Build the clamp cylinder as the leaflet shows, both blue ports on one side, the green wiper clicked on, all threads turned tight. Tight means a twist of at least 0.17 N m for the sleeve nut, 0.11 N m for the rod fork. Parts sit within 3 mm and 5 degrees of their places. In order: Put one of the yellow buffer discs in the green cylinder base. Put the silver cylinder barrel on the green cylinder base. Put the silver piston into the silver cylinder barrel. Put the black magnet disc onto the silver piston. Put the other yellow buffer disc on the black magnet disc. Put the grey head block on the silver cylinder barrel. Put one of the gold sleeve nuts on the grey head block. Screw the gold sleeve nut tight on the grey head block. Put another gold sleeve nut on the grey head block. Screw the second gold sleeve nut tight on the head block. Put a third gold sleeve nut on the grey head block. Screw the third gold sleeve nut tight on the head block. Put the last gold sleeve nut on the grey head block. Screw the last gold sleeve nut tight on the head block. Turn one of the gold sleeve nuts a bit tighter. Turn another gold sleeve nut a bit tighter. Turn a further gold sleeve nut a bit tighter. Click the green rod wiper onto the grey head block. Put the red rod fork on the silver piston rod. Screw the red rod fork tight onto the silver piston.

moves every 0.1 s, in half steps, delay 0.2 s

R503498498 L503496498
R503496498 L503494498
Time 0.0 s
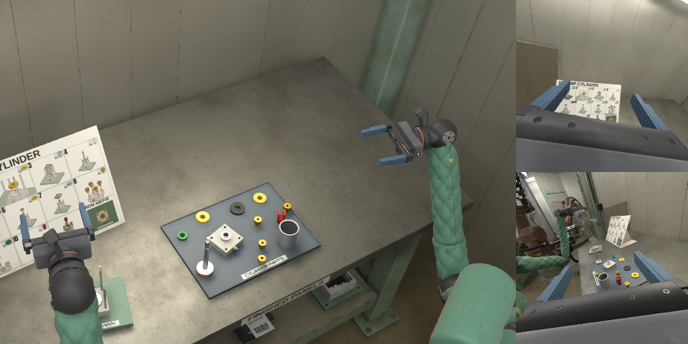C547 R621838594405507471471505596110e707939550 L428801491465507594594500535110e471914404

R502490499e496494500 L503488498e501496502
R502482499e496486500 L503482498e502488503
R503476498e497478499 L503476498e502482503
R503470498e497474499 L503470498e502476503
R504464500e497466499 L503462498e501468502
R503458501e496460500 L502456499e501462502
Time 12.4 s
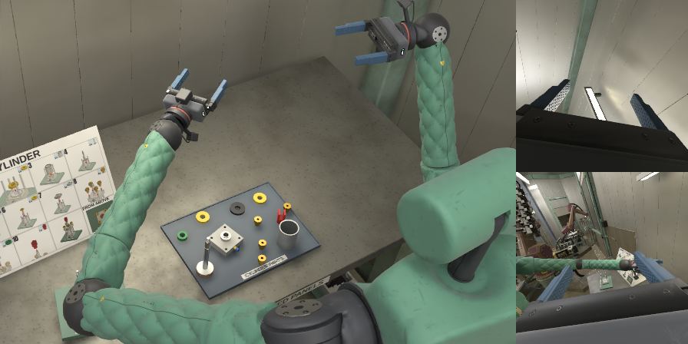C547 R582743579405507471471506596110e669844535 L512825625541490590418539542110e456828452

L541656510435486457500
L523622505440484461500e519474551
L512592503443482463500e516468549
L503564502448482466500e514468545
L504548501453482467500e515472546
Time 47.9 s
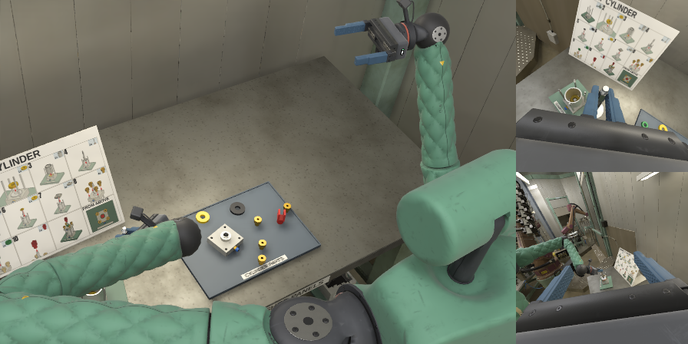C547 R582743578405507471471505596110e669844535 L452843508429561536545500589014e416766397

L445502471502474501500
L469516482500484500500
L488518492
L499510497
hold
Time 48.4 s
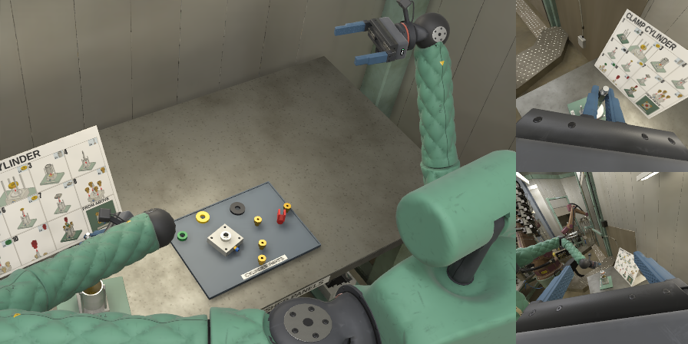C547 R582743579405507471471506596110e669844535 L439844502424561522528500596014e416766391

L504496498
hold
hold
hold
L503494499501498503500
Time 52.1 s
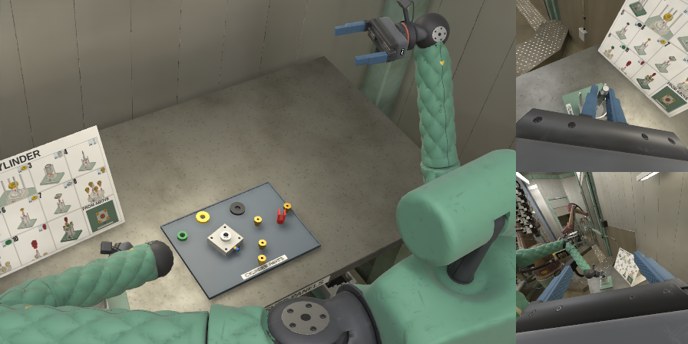C547 R582743579405507471471505596110e669844535 L440871502423560522527500596036e418776400

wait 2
L512490496
L528482497500502500500e503500521
L553480513498508499500e504500538
L576484533498516499500e509510559
L589498561497524498500e513516578
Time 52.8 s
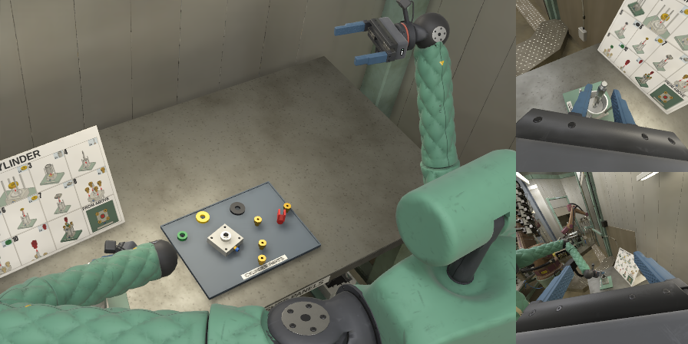C547 R582743578405507471471505596110e669844535 L445869503424561523530500595036e418775403

L593512580497530498500e520520594
L591522591497534498500e525524597
L590526592495536497524e527522594
L588526591496536495500e531518592
L590526592496536495500e535518592
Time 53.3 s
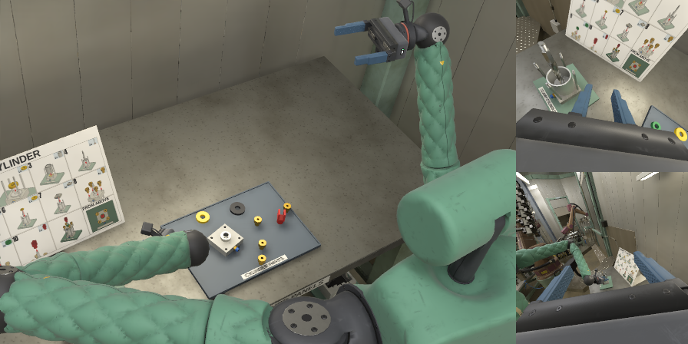C547 R582743579405507471471506596110e668844535 L469873524434564541555503584036e423780425

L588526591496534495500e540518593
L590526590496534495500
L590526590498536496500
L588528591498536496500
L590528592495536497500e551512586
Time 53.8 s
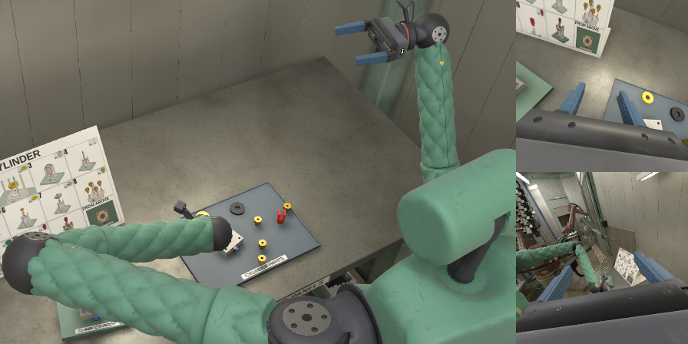C547 R582743579405507471471506596110e669844535 L492881549453568556578503562060e432784447

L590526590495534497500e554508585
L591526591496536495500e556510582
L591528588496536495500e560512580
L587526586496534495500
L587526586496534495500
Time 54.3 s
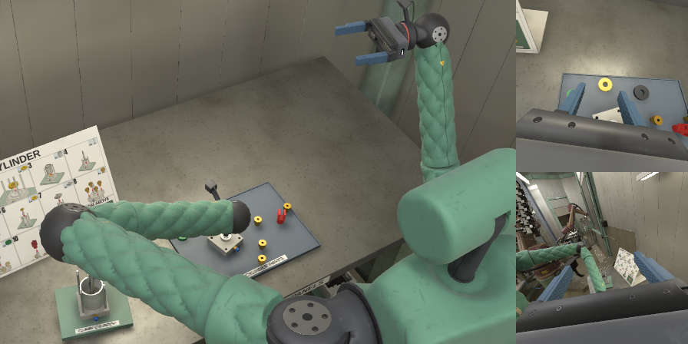C547 R582743579405507471471506596110e669844535 L516890574475572565594503533060e446787468

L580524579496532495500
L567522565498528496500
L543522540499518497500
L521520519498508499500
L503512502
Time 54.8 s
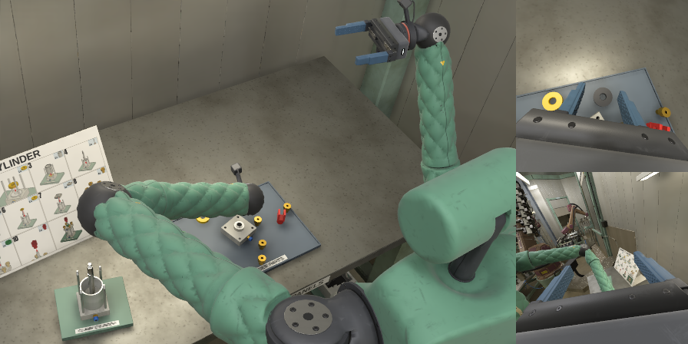C547 R582743579405507471471506596110e669844535 L535897594494574567600500508060e460789483

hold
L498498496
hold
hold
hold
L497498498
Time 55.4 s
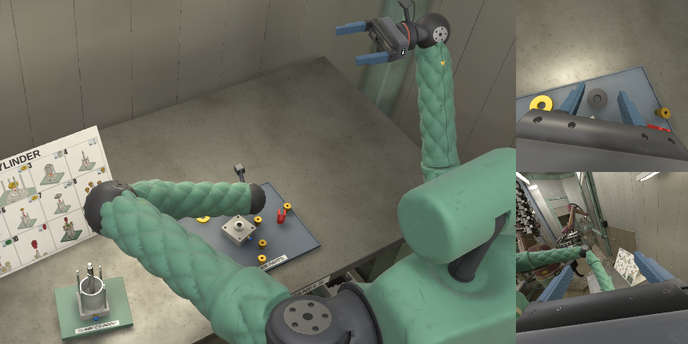C547 R582743579405507471471506596110e669844535 L536899594495575566600500507060e461790484

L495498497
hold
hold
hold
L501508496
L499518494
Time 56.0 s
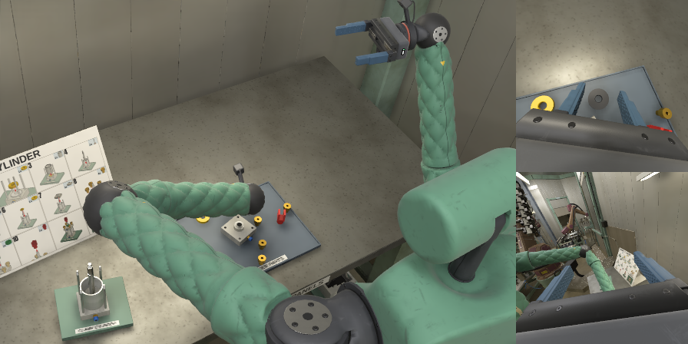C547 R582743579405507471471506596110e669844535 L536899594495575567600500507060e461790484

L499530494
L499534497
L499534497
L499524497
L499510497
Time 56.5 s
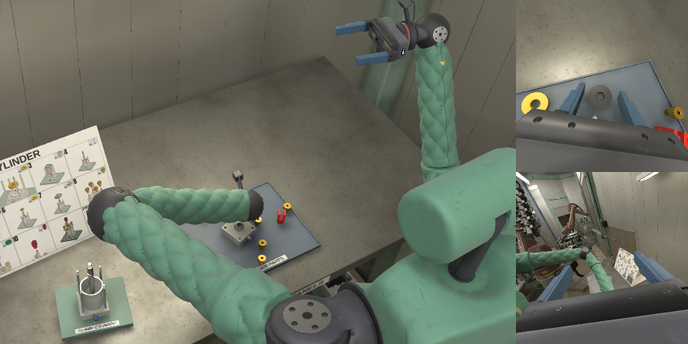C547 R582743579405507471471506596110e669844535 L536907594495575566600500507060e463795484

hold
hold
L499498497500502500460
L499498497500502500460
L499496497500500500460
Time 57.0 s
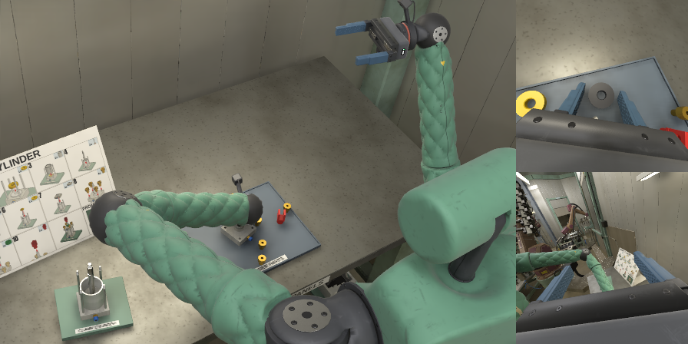C547 R582743579405507471471505596110e669844535 L536909594495575566600500507060e463797483

L499496497501500498460
L499498497502500501490
L499498497502500501490
L501496498500500500490
hold
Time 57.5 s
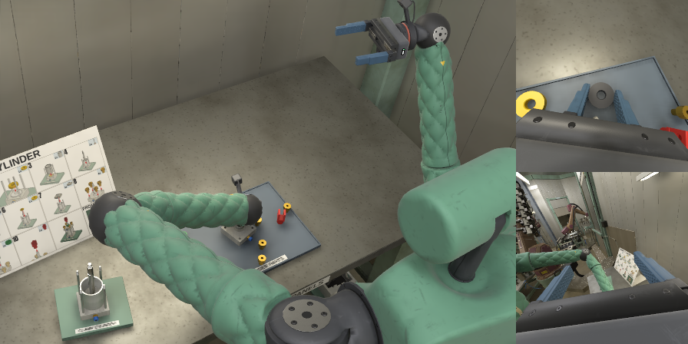C547 R582743579405507471471506596110e669844535 L536909594495574567600500507044e463797483

L499498497
hold
hold
L498484496
L494470494500498500500
L482450481500494500500e483470496
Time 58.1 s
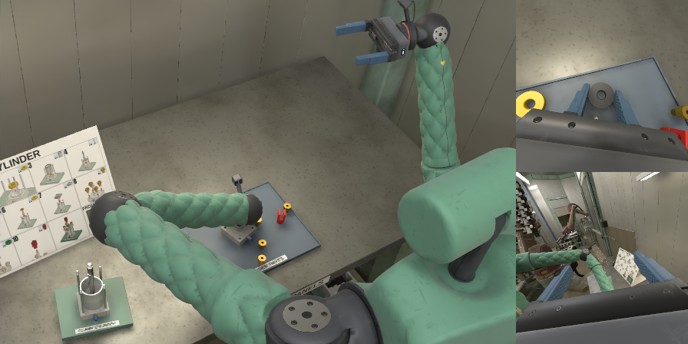C547 R582743579405507471471506596110e669844535 L536909594495574567600500507044e463796483

L465436465500490500500e466462483
L442434446500482500500e450464463
L426444427500478500500e445474449
L415450418500474500500
L412456416500474500500
